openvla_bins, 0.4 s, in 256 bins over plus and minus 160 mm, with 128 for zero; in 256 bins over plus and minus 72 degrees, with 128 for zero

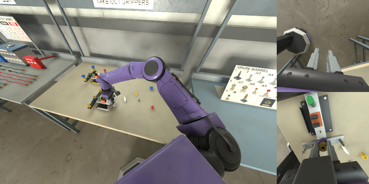R -208 67 713, 0 66 75, 29 -72 64, 25. L -522 321 313, 0 67 74, -72 -52 46, 26. Base. Head -30 48. Camera 669, 0 -66 -75

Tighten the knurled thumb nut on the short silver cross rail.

128 128 128 128 128 128 111 128 128 128 128 128 128 71 128 128 128 128 128
